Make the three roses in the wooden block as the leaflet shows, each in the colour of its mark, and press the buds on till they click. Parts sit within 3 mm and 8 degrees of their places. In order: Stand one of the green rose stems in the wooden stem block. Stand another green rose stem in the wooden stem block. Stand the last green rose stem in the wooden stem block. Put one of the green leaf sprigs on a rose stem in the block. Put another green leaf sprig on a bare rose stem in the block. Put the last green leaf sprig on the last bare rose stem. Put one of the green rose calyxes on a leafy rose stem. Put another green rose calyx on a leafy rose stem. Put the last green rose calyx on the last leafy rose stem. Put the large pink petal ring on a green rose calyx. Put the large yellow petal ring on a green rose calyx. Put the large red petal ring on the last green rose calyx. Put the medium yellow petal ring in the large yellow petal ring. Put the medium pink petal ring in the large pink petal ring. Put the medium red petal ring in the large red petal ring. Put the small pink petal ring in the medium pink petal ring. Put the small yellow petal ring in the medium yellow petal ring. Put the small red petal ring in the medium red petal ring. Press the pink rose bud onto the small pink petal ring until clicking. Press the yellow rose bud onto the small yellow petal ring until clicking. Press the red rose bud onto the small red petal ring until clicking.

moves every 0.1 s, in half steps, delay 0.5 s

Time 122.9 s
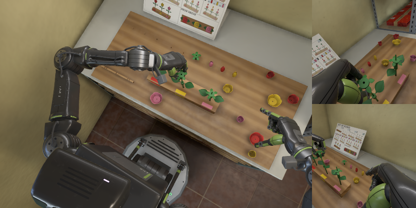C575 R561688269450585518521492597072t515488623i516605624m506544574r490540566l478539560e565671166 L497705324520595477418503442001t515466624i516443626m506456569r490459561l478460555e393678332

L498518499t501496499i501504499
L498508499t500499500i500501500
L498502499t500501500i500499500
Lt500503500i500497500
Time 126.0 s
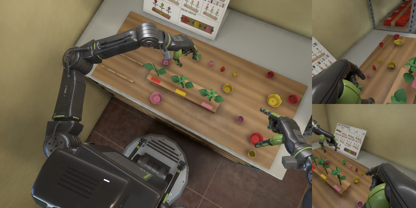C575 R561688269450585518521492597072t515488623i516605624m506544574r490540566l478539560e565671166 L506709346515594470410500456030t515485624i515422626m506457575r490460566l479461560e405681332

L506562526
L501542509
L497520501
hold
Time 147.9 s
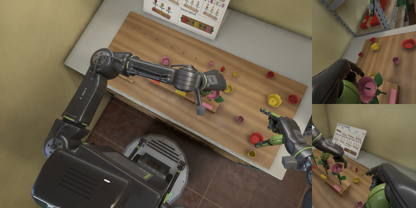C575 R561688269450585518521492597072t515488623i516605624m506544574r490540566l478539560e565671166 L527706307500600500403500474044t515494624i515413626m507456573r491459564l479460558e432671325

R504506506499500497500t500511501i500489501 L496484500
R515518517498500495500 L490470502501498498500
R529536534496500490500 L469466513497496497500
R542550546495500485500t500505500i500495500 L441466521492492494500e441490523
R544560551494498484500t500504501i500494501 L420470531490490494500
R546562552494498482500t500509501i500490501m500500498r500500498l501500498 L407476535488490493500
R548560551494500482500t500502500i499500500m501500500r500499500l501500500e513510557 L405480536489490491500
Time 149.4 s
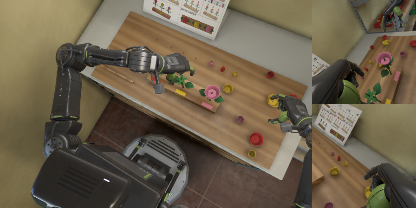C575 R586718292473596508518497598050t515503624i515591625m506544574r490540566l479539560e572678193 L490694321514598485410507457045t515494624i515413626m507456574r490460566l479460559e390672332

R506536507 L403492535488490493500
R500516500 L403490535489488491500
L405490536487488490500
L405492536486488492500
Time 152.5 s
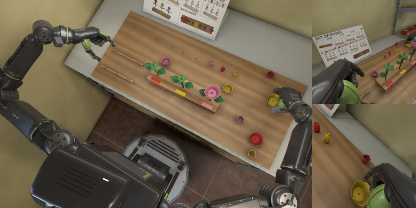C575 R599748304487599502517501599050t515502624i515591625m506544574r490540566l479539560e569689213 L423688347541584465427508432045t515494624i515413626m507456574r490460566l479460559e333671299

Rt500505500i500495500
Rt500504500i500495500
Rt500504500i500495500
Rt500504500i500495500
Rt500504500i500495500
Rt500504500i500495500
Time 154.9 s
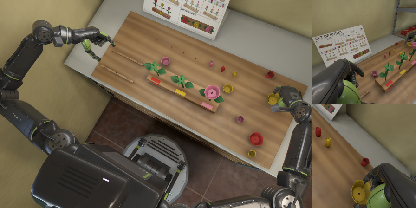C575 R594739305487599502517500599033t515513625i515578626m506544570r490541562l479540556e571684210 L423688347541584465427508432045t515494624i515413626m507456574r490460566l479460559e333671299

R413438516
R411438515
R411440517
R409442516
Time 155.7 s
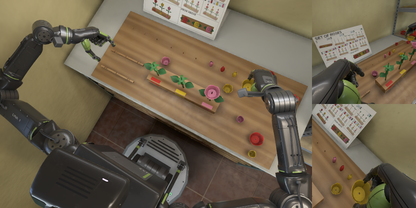C575 R558709313487599502517500598033t515513625i515578626m506544570r490541562l479540556e571672214 L423688348541584465427508432045t515494624i515413626m507456574r490460566l479460559e333671299

R404462516499498502500e474474556
R400464517e468470560
R400478517
R411504515
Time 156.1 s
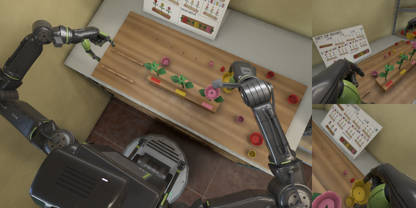C575 R537697317487599502517500599033t515513625i515578626m506544569r490541562l479540556e568665224 L423687348541584465427508432045t515494624i515413626m507456574r490460566l479460559e332670299

R427526513
R456536507
R482536501
R495520496
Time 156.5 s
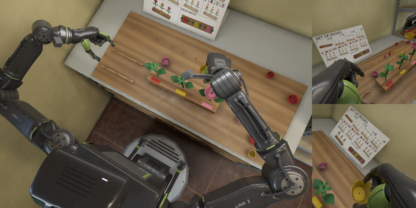C575 R515689322486599502516500599033t516513625i515578626m506544569r490541562l479540556e561659237 L423688348541584466427508432045t515494624i515413626m507456574r490460566l479460559e333671299

hold
R502498496
R501498498
hold
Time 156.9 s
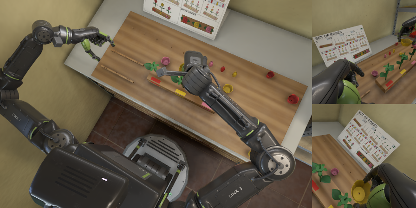C575 R502695325486599502516501599033t516513625i515578626m506544569r490541562l479540556e557662244 L423688348541584465427508432045t515494624i515413626m507456574r490460566l479460559e333671299

hold
hold
hold
hold
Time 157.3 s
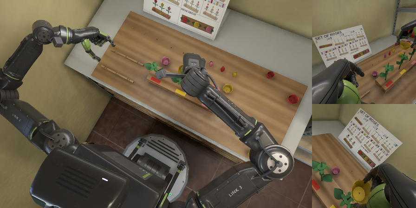C575 R501697324486599502516500599033t516513625i515578626m506544569r490541562l479540556e557662244 L423688348541584465427508432045t515494624i515413626m507456574r490460566l479460559e333671299

R503498497
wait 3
R494500493
R488504488
R482508486
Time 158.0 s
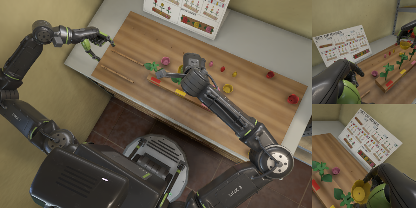C575 R502697325486599502516500599033t516513625i515578626m506544569r490541562l479540556e557662244 L423688348541584465427508432045t515494624i515413626m507456574r490460566l479460559e333671299

R482508486
R489508491
R496508494
R502508496
R501508498
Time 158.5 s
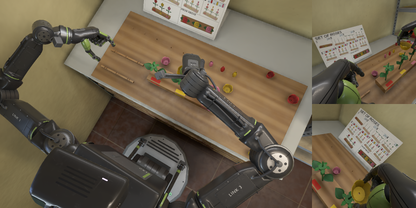C575 R499698323486599502516500599033t516513625i515578626m506544569r490541562l479540556e557663244 L423688348541584465427508432045t515494624i515413626m507456574r490460566l479460559e333671299

R501510498
R502510496
R502504496
hold
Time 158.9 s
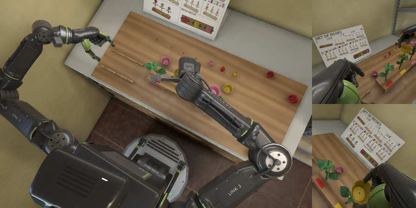C575 R498700322486599502516500599033t516513625i515578626m506544569r490541562l479540556e557664245 L423688348541584465427508432045t515494624i515413626m507456574r490460566l479460559e333671299

hold
R501508498
R503520499
R503524497e500506500
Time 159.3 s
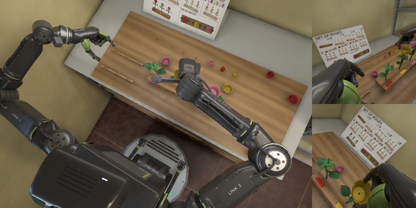C575 R498702322486599502516500599033t516513625i515578626m506544569r490541562l479540556e557665245 L423688348541584465427508432045t515494624i515413626m507456574r490460566l479460559e333671299

R503518497t501503500i500497500
R502508496t500501500i500499500
Rt500499500i500501500
R501498498501502498500t500497500i500503500
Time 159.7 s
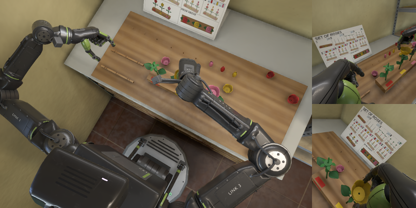C575 R498704322486599502516500599033t516513625i515578626m506544569r490541562l479540556e557666245 L423688348541584465427508432045t515494624i515413626m507456574r490460566l479460559e333671299

Rt500495500i500505500
Rt499492500i500509500m500500502r500500502l500500502
Rt499496500i500507500m500500504
Rm500500504r500499503
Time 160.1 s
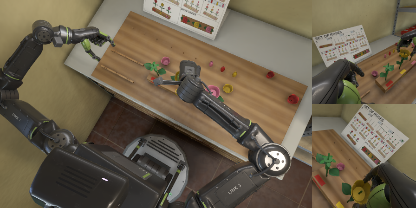C575 R498708322486599502516500599034t516512625i515578626m506544569r490541562l479540556e558667244 L423688348541584465427508432045t515494624i515413626m507456574r490460566l479460559e333671299

Rm500500503r500500502l500500501
Rr500500502l500499501
Rm500500501
Rl500499501
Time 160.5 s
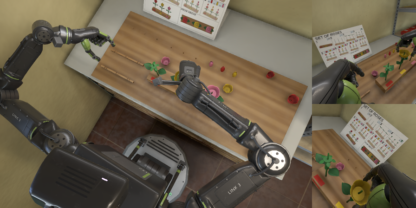C575 R498707322487599502517500599044t515506625i515587626m506544571r490541563l479540557e557667245 L423688348541584465427508432045t515494624i515413626m507456574r490460566l479460559e333671299

hold
R502496496t500496500i500504500
R502482496
R506468492
R527464477
R550468458
R571478443
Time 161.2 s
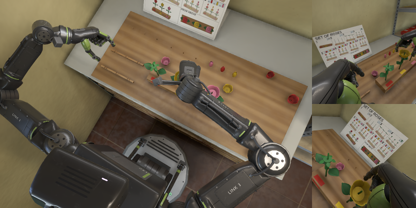C575 R498707322487599502517500599045t515506625i515588626m506543574r490541566l478539559e558667245 L423688348541584465427508432045t515494624i515413626m507456574r490460566l479460559e333671299

R582486433
R586494430e539502401
R585498431499498502500
R582502433499494502500
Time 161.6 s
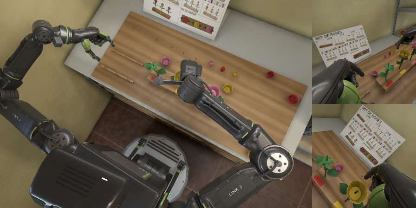C575 R502701319487599502517500599050t515503625i515591626m506544574r490541566l478539559e561664239 L423688348541584465427508432045t515494624i515413626m507456574r490460566l479460559e333671299

R582506433500490500500
R584510433500486500500
R584514433500482500500
R584520433500480500500
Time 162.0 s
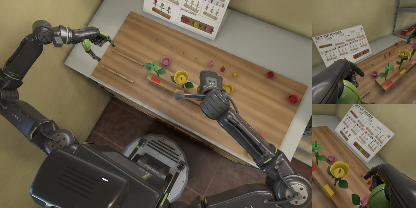C575 R520699305487599503517500599050t515503625i515591626m506544574r490541566l478539559e570666216 L423688347541584465427508432045t515494624i515413626m507456574r490460566l479460559e333672299

R582524433498480499500
R581530436498478499500
R577538439500478500500
R575546440501478498500
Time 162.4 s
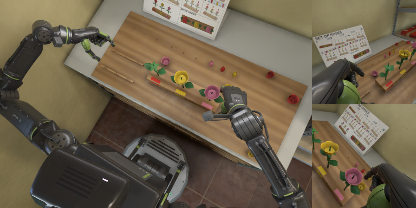C575 R538701290486599502508500600050t515503625i515591626m506544574r490541566l478539559e572670193 L423688348541584465427508432045t515494624i515413626m507456574r490460566l479460559e333672299

R571556443501478498500
R561568452500478500500
R552580459500478500500
R538586471499478497500
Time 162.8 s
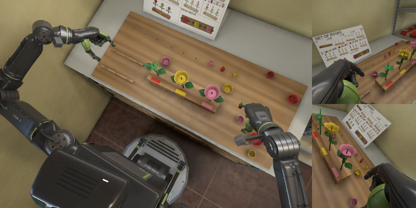C575 R558709274486599499491500600050t515503625i515591626m506544574r490541566l478539559e569673176 L423688347541584465427508432045t515494624i515413626m507456574r490460566l479460559e333672299

R522584483499482497500
R509566493500488500500e505506513
R504544495
R501520498501500498500
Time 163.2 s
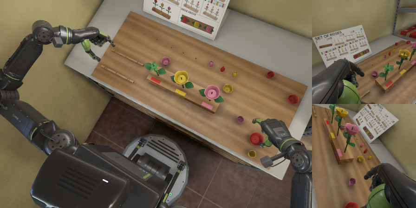C575 R571721264486599497476499597050t515503625i515591626m506544574r490541566l478539559e567674170 L423688347541584466427508432045t515494624i515413626m507456574r490460566l479460559e333672299

hold
hold
hold
hold
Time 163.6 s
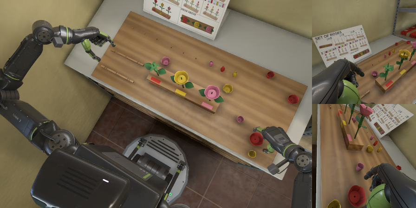C575 R576739261487599496465499594050t515503625i515591626m506544574r490541566l478539559e568676173 L423688347541584466427508432045t515494624i515413626m507456574r490460566l479460559e333671299

R497498501
hold
R497498501
hold
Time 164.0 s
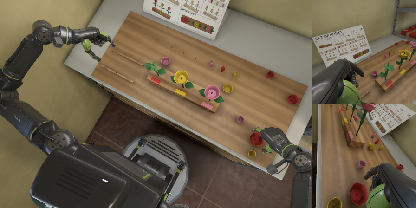C575 R576740260487599496465500594050t515503625i515591626m506544574r490541566l478539559e568676173 L423688347541584466427508432045t515494624i515413626m507456574r490460566l479460559e333671299

hold
hold
R501508503
R500520504
R500528504
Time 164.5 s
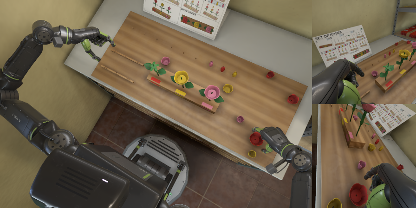C575 R575740261487599495465500594050t515503625i515591626m506544574r490541566l478539559e568676173 L423688347541584466427508432045t515494624i515413626m507456574r490460566l479460559e333671299

R500530504
R501526503
R500520500
R498510499
hold
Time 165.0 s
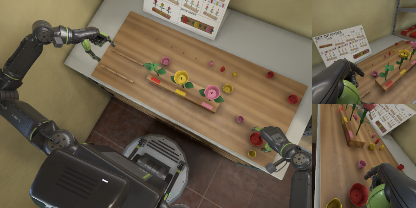C575 R575743262487599495465500594050t515503625i515591626m506544574r490541566l478539559e568677175 L423688347541584466427508432045t515494624i515413626m507456574r490460566l479460559e333671299

hold
R501498498t500503500i500497500
hold
hold
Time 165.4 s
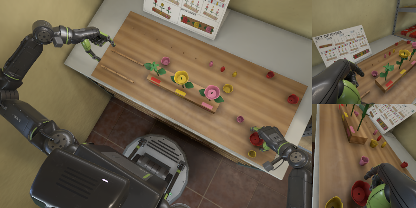C575 R575748262487599495465500594050t515503625i515591626m506544574r490541566l478539559e569679176 L423688347541584466427508432045t515494624i515413626m507456574r490460566l479460559e333671299

Rt500503500i500497500
Rt500503500i500497500
Ri500497500
Rt500503500i500497500
Ri500497500
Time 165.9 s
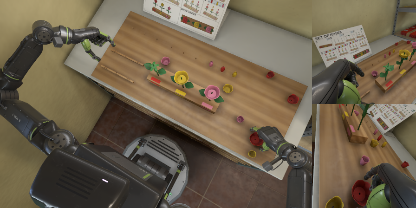C575 R576749262487599496465500594045t515506625i515587626m506544574r490541566l478539559e569679176 L423688347541584466427508432045t515494624i515413626m507456574r490460566l479460559e333671299

Rt500503500i500497500
Rt500503500i500496500
hold
Rt500503500i500496500
Rt500503500i500495500
Rt500503500i500495500
Rt500499500i500498500
Rt500503499i500496499m500500499r500500499
Ri500497499m500500498r500500498l501501498
Rt501505499i500496499m500500497r500500497
Rm500500497r500500497l501501498
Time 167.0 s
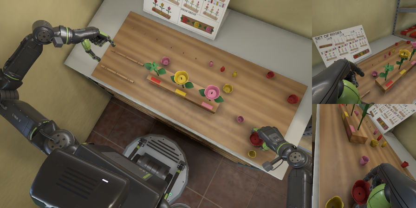C575 R576749262487599496465500594033t515512625i515578626m506544574r490541566l478539559e569679176 L423688347541584466427508432045t515494624i515413626m507456574r490460566l479460559e333671299

Rl500500498
Rm500500498
R498496499
R498482499
R496462500
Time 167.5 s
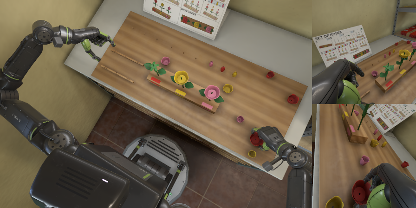C575 R576749262487599496465500594032t515513624i515577625m506544572r490541563l479540557e569679176 L423688347541584466427508432045t515494624i515413626m507456574r490460566l479460559e333671299

R489432506
R482410512
R473402519500502500500
R463404526t499503500r500501499
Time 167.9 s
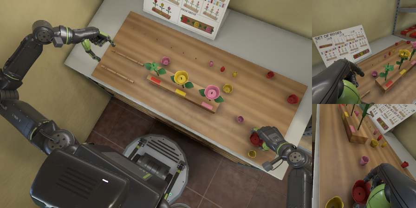C575 R575746262487599495465500594032t515513624i515577625m506544569r490540562l479540556e569678176 L423688347541584465427508432045t515494624i515413626m507456574r490460566l479460559e333671299

R454410533
R444416540499502502500e511486531
R438426545e513486542
R433434550e513488551
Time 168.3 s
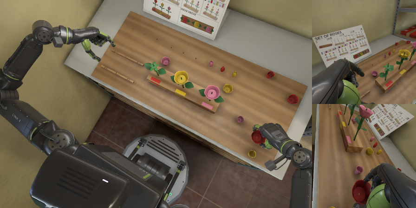C575 R572730265487599496466500594032t515513624i515577625m506544569r490540562l479540556e568675174 L423688347541584466427508432045t515494624i515413626m507456574r490460566l479460559e333671299

R428440552500502500500e510488558
R425444555e508482564
R422452556e506482568
R421458558500502500500e502480579
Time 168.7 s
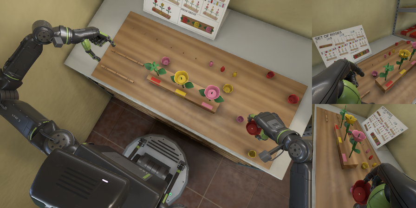C575 R560711274487599496467500595032t514513624i515577625m506544569r490541561l479540556e570672180 L423688347541584466427508432045t515494624i515413626m507456574r490460566l479460559e333671299

R421462560e498476577
R419466559502502501500e493476579
R417470559
R417474559502502501500
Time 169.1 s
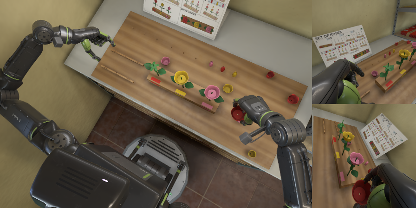C575 R544699287487599495468500595032t514513624i515577625m506544569r490541561l479540556e572669194 L423688347541584465427508432045t515494624i515413626m507456574r490460566l479460559e333671299

R418478561
R416480560500502500500
R416486560e460474585
R416490560502502501500
